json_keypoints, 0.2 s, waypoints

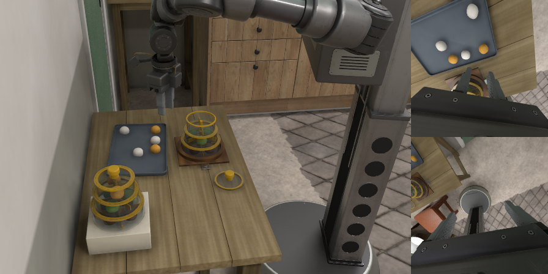R 352 -160 333, 0 0 -100, 0 -100 0, 110. L 540 171 102, -1 0 -100, -37 -93 0, 35. Base. Camera 348 1200 687, 6 -83 -55, -100 -9 2
{"right": {"points": [351.8, -160.5, 453.2, 352.0, -95.4, 333.3, 352.0, -225.4, 333.1]}, "left": {"points": [540.6, 171.2, 221.5, 529.7, 145.6, 101.6, 549.9, 196.9, 101.5]}, "base": [0.0, 0.0, 0.000]}

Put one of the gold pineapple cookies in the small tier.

{"right": {"points": [351.9, -160.6, 453.1, 352.0, -95.3, 333.2, 352.0, -225.3, 333.0]}, "left": {"points": [568.9, 154.9, 185.4, 561.9, 128.5, 65.3, 576.2, 181.8, 65.4]}}
